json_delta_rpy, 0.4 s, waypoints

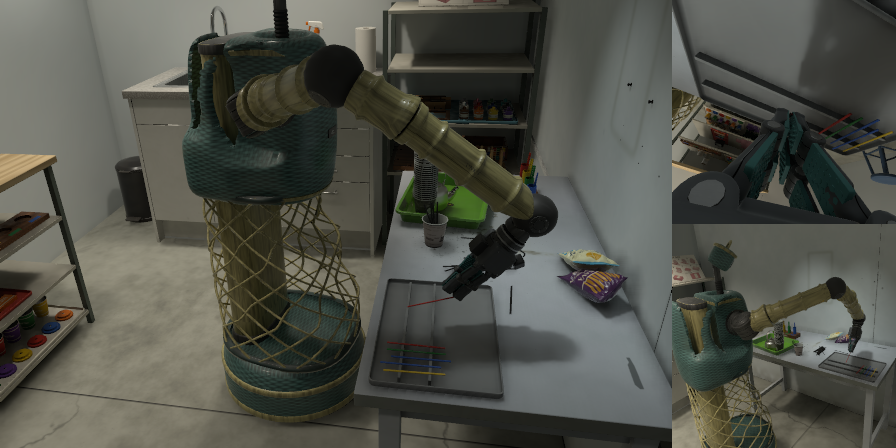R 695 -480 108, -60 -16 -78, 33 -94 -6, 3. Base. Camera 874 -1502 778, -37 82 -45, 92 39 -4

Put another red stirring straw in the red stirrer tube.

{"arm": {"position": {"x": 1.4, "y": 98.5, "z": 30.0}, "rotation": {"roll": 4.8, "pitch": -8.1, "yaw": 2.1}, "grip": 0.04}, "base": {"forward": -0.1, "left": 0.0, "turn_left": 0.0}}
